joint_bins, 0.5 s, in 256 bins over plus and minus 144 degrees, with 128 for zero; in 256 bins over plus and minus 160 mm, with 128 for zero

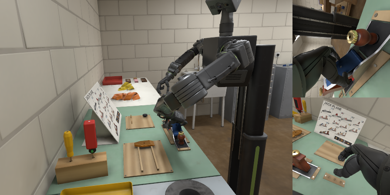R joints 53 101 -85 139 51 -24 59, 347 -279 1029, -3 37 -93, 100 8 0, 32, tips 12 17 104, 20 62 105, 5 62 106, -8 34 56, -18 34 49. L joints 69 41 -111 109 120 -47 -142, 297 32 916, 9 -60 -79, 99 14 0, 29, tips 14 -11 91, 13 -67 92, 5 -38 53, -8 -36 47, -18 -35 43. Torso joints 842. Base. Camera 420 1017 1357, 4 -96 -27, -100 -3 -3

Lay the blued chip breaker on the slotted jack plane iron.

128 128 128 128 128 128 128 104 128 128 128 128 128 128 128 128 128 128 128 128 128 128 128 128 128 127 128 127 129 128 44 128 128 128 128 128 128 128 128 128 128 128 128 128 128 128 128 128 128 128
